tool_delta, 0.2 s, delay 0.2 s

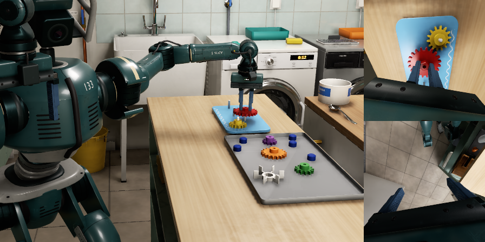R -296 309 914, 0 100 0, 74 0 68, 110. L 231 536 1747, 0 100 0, -99 0 15, 21. Base. Camera 603, 0 32 95, 100 0 0

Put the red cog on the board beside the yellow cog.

R500500500 L500500511500500500479 B500500500
